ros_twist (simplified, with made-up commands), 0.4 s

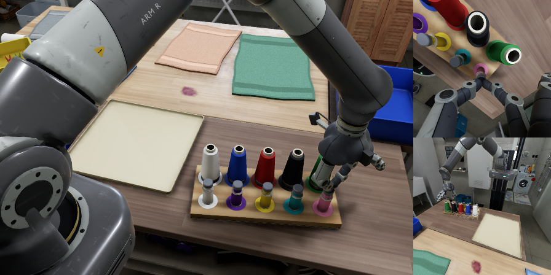R 545 -366 946, 2 -2 -100, 81 -59 3, 0, tips 0 -12 176, 30 122 159, 0 10 179, -30 125 157. Base. Camera -98 -311 1620, 68 28 -68, 39 -92 0

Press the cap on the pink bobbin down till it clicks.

twist: {linear: {x: 0.000, y: 0.000, z: -0.013}, angular: {x: 0.00, y: 0.00, z: 0.00}}
gripper: {position: 0.000}
thumb: {thumb_x: 0.000, thumb_y: 0.041, thumb_z: -0.024}
index: {index_x: 0.000, index_y: -0.027, index_z: 0.021}
middle: {middle_x: 0.000, middle_y: -0.065, middle_z: -0.039}
ring: {ring_x: 0.000, ring_y: -0.018, ring_z: 0.016}
cmd_vel: {linear: {x: 0.000, y: 0.000}, angular: {z: 0.000}}
